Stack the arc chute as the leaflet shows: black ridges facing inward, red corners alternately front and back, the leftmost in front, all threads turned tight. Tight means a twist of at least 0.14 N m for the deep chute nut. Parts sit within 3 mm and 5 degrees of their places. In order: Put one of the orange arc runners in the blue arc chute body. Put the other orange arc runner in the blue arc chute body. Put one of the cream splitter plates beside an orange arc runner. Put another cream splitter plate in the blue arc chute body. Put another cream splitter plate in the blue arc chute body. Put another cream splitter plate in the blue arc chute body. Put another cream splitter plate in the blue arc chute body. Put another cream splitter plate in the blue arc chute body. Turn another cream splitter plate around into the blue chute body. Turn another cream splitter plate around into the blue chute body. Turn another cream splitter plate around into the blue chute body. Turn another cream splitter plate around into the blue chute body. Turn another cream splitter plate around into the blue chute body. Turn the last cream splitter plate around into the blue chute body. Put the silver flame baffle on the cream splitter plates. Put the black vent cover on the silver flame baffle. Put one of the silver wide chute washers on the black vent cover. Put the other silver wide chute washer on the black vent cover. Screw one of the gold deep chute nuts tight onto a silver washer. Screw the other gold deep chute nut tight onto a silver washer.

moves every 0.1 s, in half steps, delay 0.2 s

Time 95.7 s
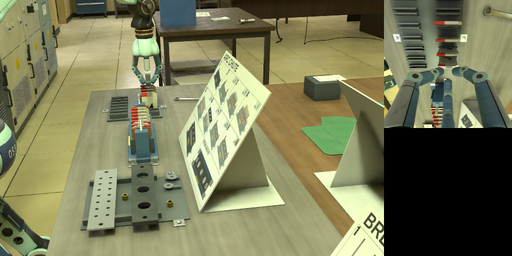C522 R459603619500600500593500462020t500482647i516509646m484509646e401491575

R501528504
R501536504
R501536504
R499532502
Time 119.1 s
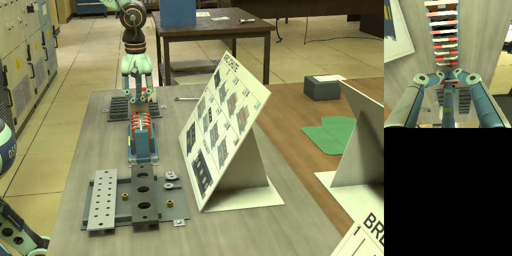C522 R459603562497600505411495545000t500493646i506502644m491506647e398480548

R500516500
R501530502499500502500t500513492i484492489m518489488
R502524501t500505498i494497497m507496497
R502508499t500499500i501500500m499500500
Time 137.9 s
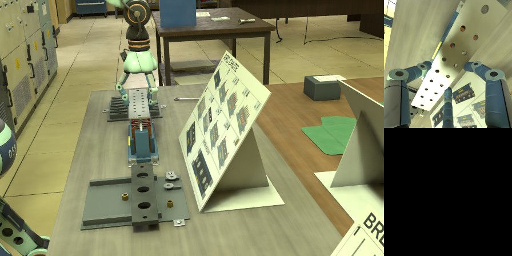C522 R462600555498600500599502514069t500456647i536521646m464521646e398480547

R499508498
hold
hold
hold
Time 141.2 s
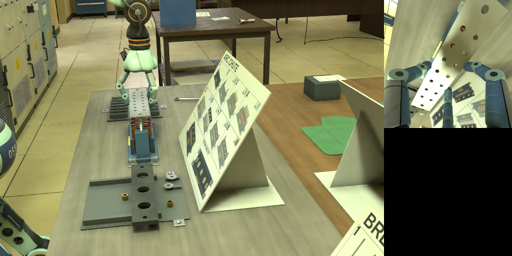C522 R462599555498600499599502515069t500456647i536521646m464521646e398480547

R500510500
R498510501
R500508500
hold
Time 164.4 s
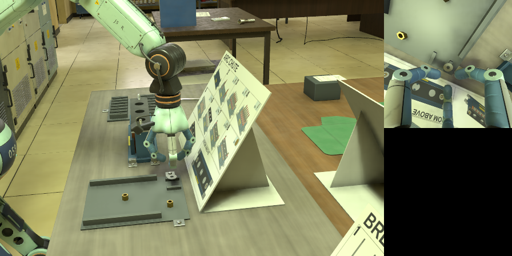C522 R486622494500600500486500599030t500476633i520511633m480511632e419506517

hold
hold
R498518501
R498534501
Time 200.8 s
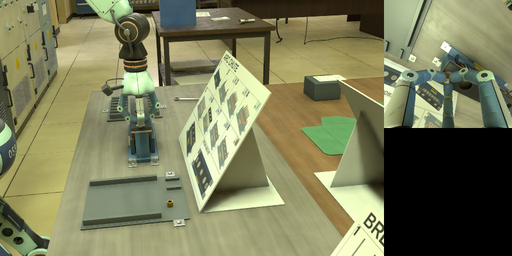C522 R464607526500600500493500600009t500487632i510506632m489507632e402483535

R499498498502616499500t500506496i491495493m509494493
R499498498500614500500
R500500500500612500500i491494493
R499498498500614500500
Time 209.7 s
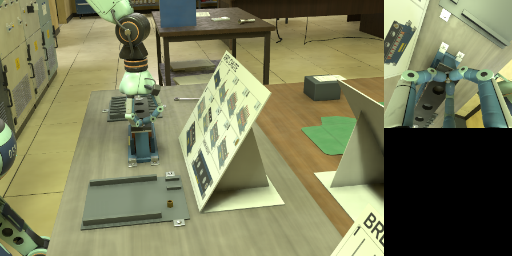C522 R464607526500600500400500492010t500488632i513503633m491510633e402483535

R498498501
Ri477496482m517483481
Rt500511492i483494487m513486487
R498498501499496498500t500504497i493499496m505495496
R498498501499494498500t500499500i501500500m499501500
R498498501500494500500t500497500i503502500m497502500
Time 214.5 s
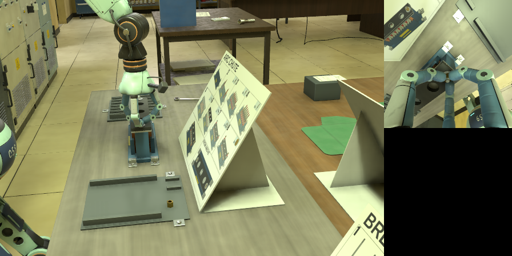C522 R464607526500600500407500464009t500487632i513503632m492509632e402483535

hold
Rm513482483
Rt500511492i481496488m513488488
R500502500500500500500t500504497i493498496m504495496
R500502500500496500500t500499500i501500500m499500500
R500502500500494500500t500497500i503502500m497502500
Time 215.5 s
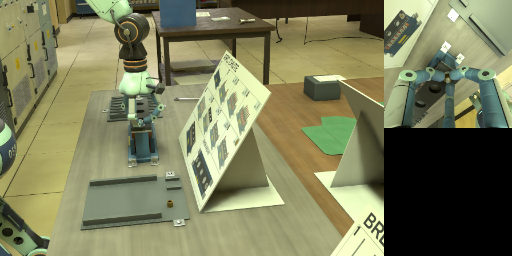C522 R464607526500600500404500471015t500484632i515504632m490511632e402483535

Ri499502500
R500496500
R500476500m500499500
R500454500500498500500
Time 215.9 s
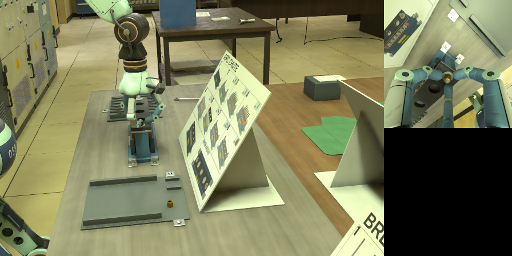C522 R464607526500600500404500471024t500480632i518509632m483511633e402483535

R501450496500490500500
R503458489501476502500
R510474475501450502500
R513492465500426500500
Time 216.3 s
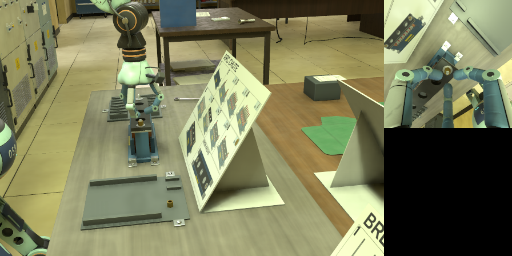C522 R464599525501600500405500468024t500480632i517510632m483510633e398479535

R514500459500412500500
R515500455500408500500
R515500455500404500500
R515500455498406501500
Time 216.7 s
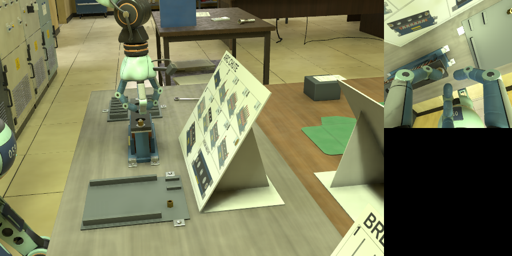C522 R466596518500600500433500426024t500480632i517510632m483510633e398480532

R515500455498406501500
R515502455500404500500
R517500454500404500500
R515500455498404501500
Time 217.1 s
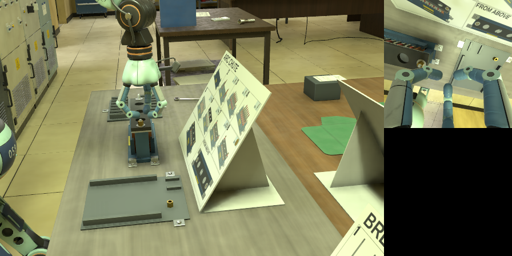C522 R470595508500600500499500400024t500480632i517510632m483510633e401483528

R515500455498404501500
R517500454500406500500
R515500455500406500500
R515500455500404500500
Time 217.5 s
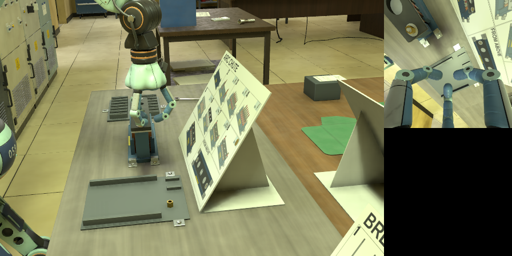C522 R473596498500600500567500426024t500480632i517510632m483510633e404486523

R515500455498404501500
R515500457498404501500
R515500457500404500500
R515500455500406500500
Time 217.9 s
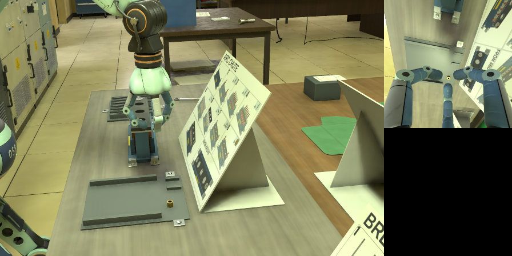C522 R477596488500600500599500489024t500480632i517510632m483510633e407490518

R515500455498406501500
R515502455498404501500
R515502455500406500500
R517504454499406498500
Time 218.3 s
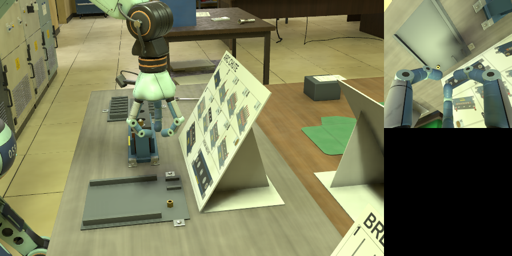C522 R480596478500600500581500559024t500480632i517510632m483510633e410496513

R514510461500416500500
R512518468500430500500
R508526475499446498500
R505534482498462499500
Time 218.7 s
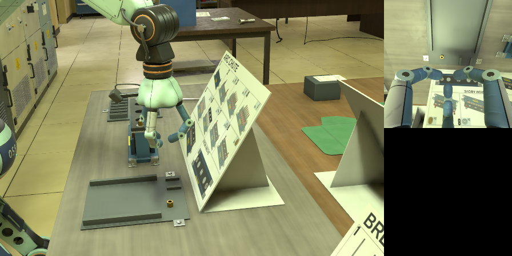C522 R484597468500600501525500597024t500480632i517510632m483510633e413502507

R503554489498476501500
R502572493500488500500
R503580497500496500500
R502578499
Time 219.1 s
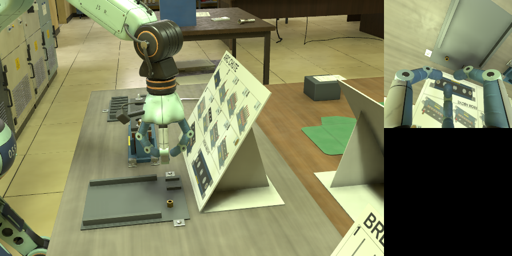C522 R485605464500600500493500600024t500480632i517510632m483510633e416508504

R500566500499500498500
R498552501
R500528500
hold
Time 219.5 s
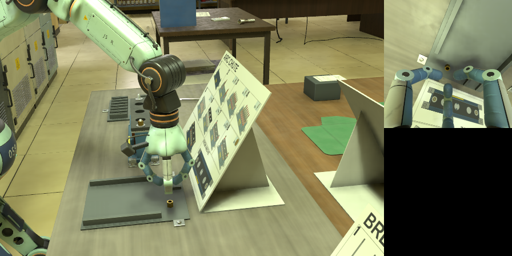C522 R485622464500600500491500600024t500480632i517510632m483510633e419517502

hold
hold
R502512499500496500500
R504524501500492500500
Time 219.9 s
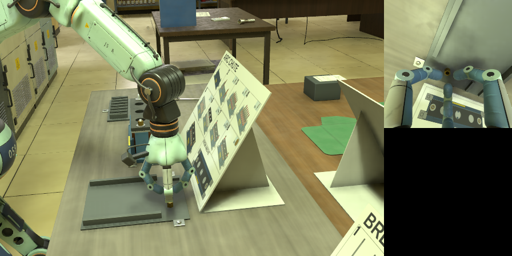C522 R485625464500600500492500600024t500480632i517510632m483510633e420519501

R502524501
R500520500500498500500
R500520500
R502516499
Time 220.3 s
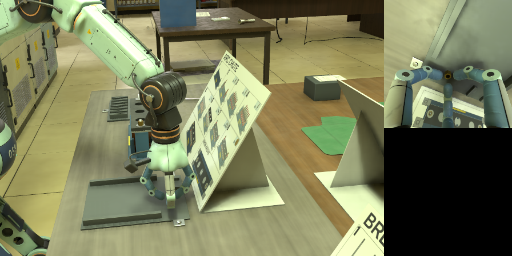C522 R486630464500600500488500599024t500480632i517510632m483510633e421521501

R500510500
hold
hold
Rt500505500i496498500m504498500
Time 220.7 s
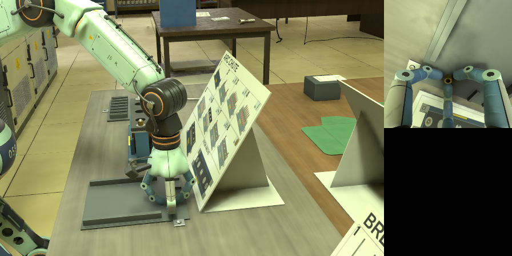C522 R486633464500600500488500599024t500480632i517510632m483510633e421523500

hold
Rt500505500i496498500m504498500
Rt500504500i496498500m504497500
Rt500504500i496498500m504497500
Rt500499500i499500500m501500500
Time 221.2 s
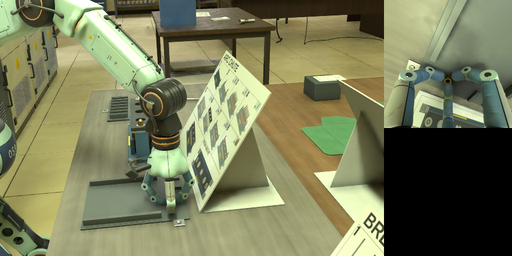C522 R486632464500600500488500599015t500485632i514508632m487508633e421523500

Rt500502498i496498497m504498497
Rt500505495i492495493m508495493
Rt500508495i490494492m511494492
Rt500507496
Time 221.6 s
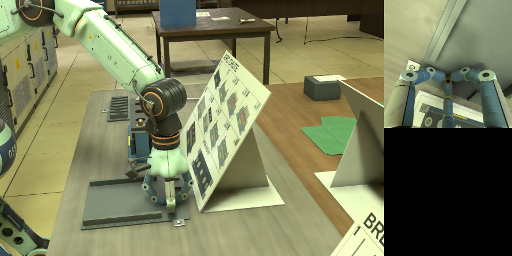C522 R486632464500600500488500599012t500486632i512507632m488507633e421523500

Ri491495494m509495494
hold
Rt500504497i492497495m506495495
R500498500t500503498i494498497m504496497
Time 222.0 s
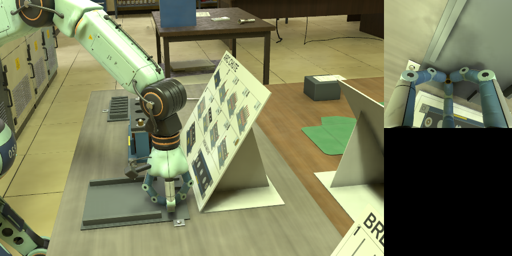C522 R486633464500600500488500599009t500488631i512505631m491507631e421523500

R500486500
R500470500
R500456500
R500446500
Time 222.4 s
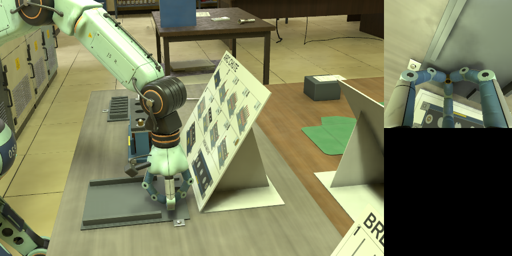C522 R486630464500600500488500599009t500487631i512506631m490506631e421523501

R500424500
R501404502
R498392509
R493398521501502502500t500504498i492498496m505495496
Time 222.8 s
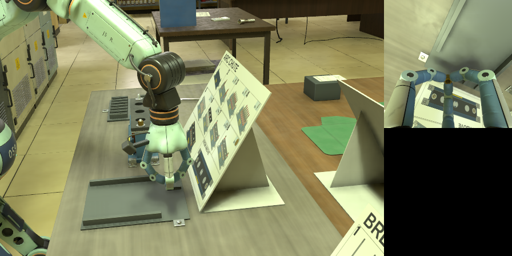C522 R486616464500600500488500599009t500487631i512506631m490506631e419515502

R486422554501506502500t500505497i491497495m506494495
R480452586500510500500t500506496i490496494m507494494
R476478604500512500500
R474494611501514502500
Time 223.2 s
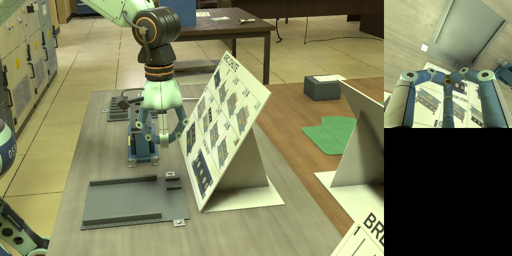C522 R484596472500600500491500600009t500487631i511506631m490506632e413502508

R476500610501514502500
R476500610502514499500
R474500611502514499500t500505497i492498495m505494495
R474500611502514501500i491497494m506494494
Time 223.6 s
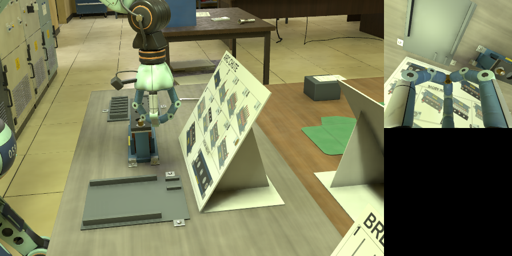C522 R478595497500600499502501600009t500487631i511506631m490506632e407490521

R474500611502512501500t500506496m507493494
R474500611501512502500
R476500610500514500500
R476500610502514499500
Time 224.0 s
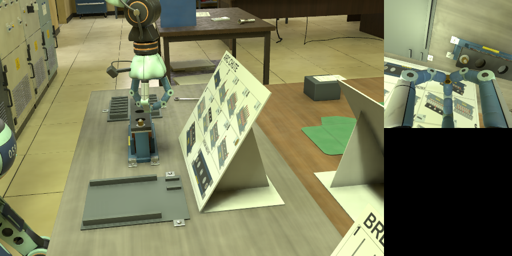C522 R471595521500600500512500599009t500487631i511506631m490506631e401482532

R475500613502514501500
R474500611502514501500
R475500613502514499500
R474500611502512499500
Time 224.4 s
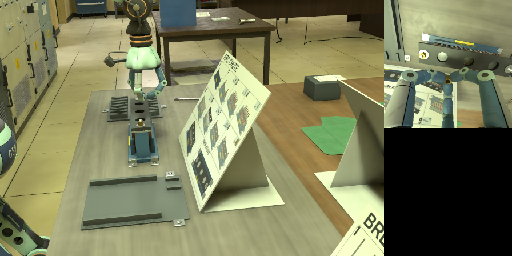C522 R465595546500600499523501597009t500487631i511506631m490506631e397479542

R475500608502512501500
R475500606502514501500
R479502591502512499500
R484506573502508499500
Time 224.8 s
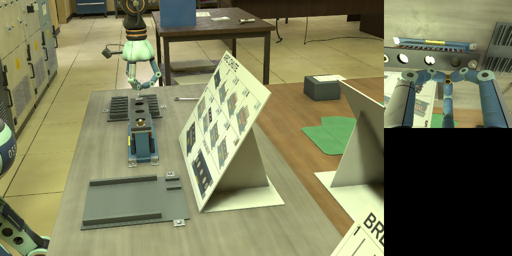C522 R459595570500600499533501595009t500487631i511506631m490506631e394477551

R491518544
R498528517502502501500
R501520502
hold
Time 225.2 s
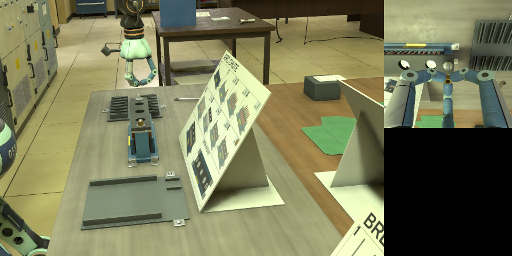C522 R456597583500600500538500593009t500487631i511506631m490506631e394478557

hold
hold
R498510501
R496520499
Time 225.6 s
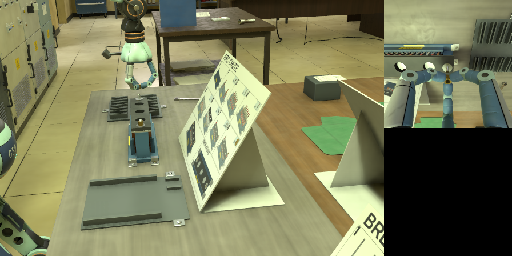C522 R456599583500600500538500593009t500487631i511506631m490506631e395479557

R496522499
R498518499
R500514500
R500510500
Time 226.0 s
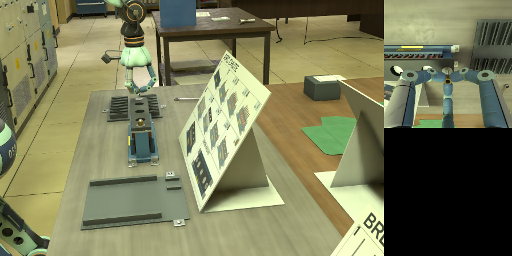C522 R455603583500600501538500593009t500487631i511506631m490506631e396480558

R500506500
hold
R500502500
hold
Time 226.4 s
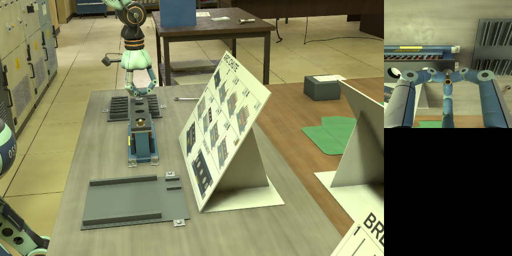C522 R455604583500600500538500593009t500487631i511506631m489506631e397481558

R500500500500494500500
R500500500500468500500
R500502500499436498500
R500504500498412499500
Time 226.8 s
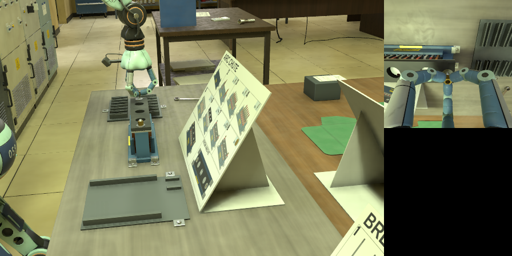C522 R455605583500600500533500594009t500487631i511506631m489506631e397481558

R500504500498398501500
R500504500500392500500
R500504500500392500500
R500504500498392501500
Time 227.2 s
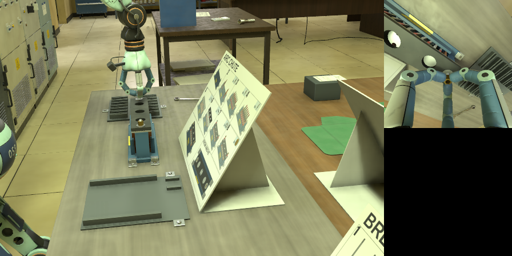C522 R456605583500600500466500594009t500487631i511506631m489506631e398482559

R500504500498394501500
R500504500500392500500
R500504500500396500500
R500504500500414500500
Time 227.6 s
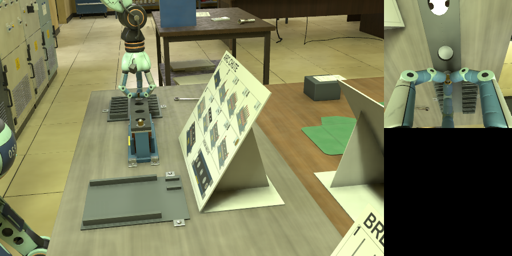C522 R455606583500600500408500538009t500487631i511506631m489505631e398482559

R501504502500440500500i493494494
R501504502500510500500
R500504500500576500500i493491494m510498494
R500504500500606500500
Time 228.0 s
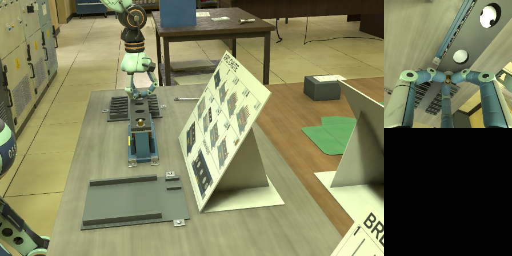C522 R455606583500600500401500487010t500487631i510509631m488503631e398482559

R500504500500614500500
R500504500500612500500
R500502500500614500500
R500502500500614500500
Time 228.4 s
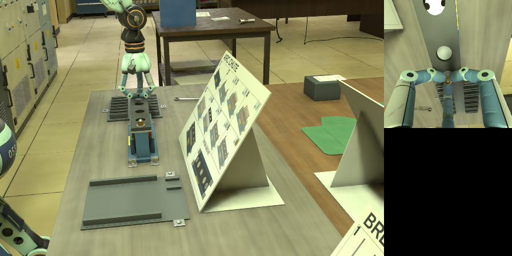C522 R456607583500600500420500560008t500487631i512505631m490506631e398482559

R500502500500614500500
R498502501502612499500i491497495m506494496
R498502501502612499500
R498502501500612500500
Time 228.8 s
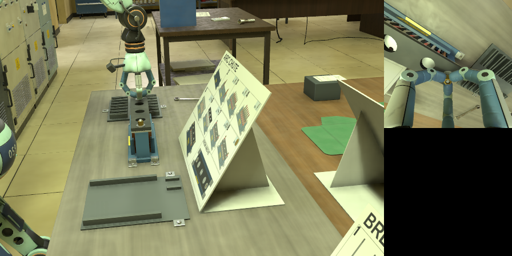C522 R456607583500600500494500600008t500487631i512504631m490506631e399482559

R498502501500612500500
R498502501500610500500
R498502501502612499500
R498502501502610499500
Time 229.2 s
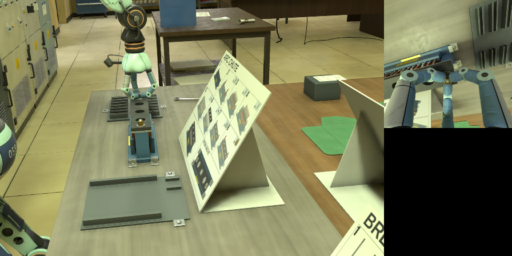C522 R456607583500600500571500570008t500487631i511505631m489505631e398482559

R498502501500612500500
R498502501500610500500
R498502501502610499500
R498502501502612499500
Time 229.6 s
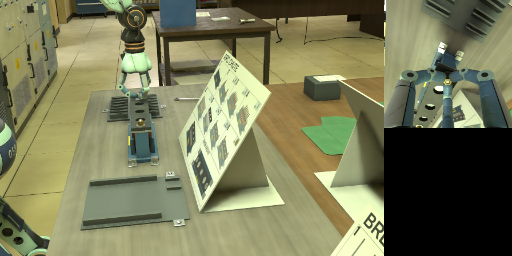C522 R456607583500600500600500494008t500487631i511505631m489506631e398482559

R499502502500612500500
R499502502500610500500
R499502502502610499500
R499502502502612499500
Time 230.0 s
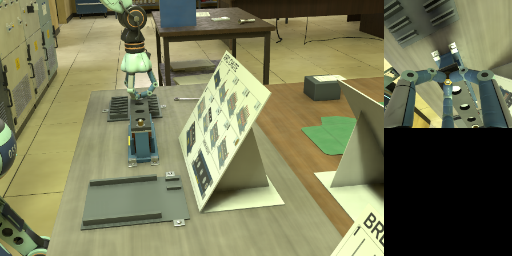C522 R456607583500600500561500421008t500488631i511505631m490506631e399482559

R499502502500612500500
R499502502500612500500
R501502502502610499500
R501502502502610499500
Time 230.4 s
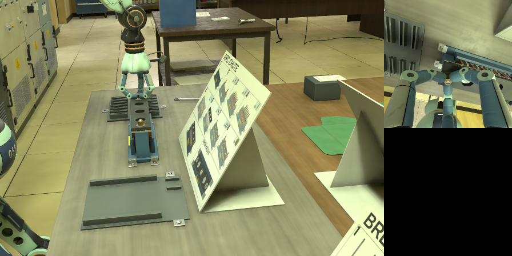C522 R455607583500600500481500402008t500488631i511505631m490506631e399482559

R501500502500604500500
R501500502500564500500
R501502502500520500500m507493494
hold
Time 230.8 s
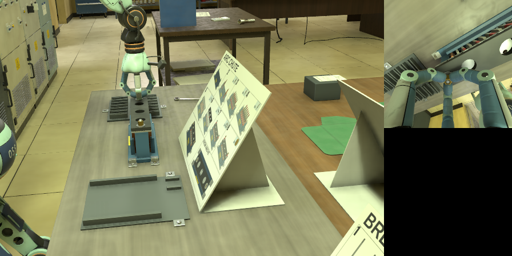C522 R455607583500600500418500443008t500488631i511505631m490506631e399482559

hold
R501500502500496500500t500504497i493498496m505495496
R501500502500494500500t500501499i498499499m502498499
R501502502500492500500t500499500i501500500m499501500
R500502500500484500500t500497500i503501500m497502500
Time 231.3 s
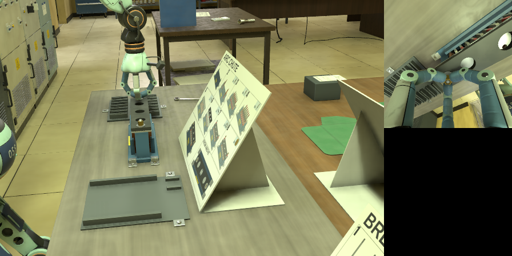C522 R455607583500600500416500446008t500488631i511505631m490505631e399482559

R500502500500448500500t500497500i502502500
R500500500500410500500i502501500m498501500
R500500500500392500500
R500500500500386500500
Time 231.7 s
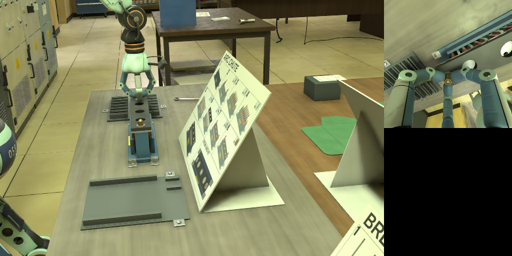C522 R455607583500600500429500430014t500485631i514507631m488507631e399482559

R500500500500388500500m499501500
R500500500500388500500t500499501i500501501m498501501
R500500500499388498500m498501501
R500500500499388498500t500499501i501502501
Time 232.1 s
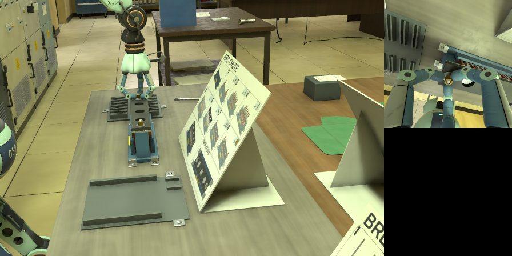C522 R455607583500600500505500400016t500484631i515507632m487508631e399482559

R500500500498390501500
R500500500498390501500
R500500500500390500500t500499500
R500500500500388500500
